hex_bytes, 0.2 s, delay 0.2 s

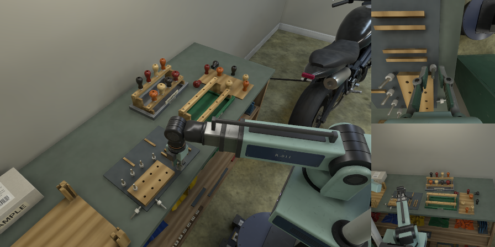R -37 819 516, 0 100 0, 82 0 -58, 24. Base. Camera 1732, -1 74 68, 100 1 0

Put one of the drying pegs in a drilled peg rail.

800800800800800800FF1800800800
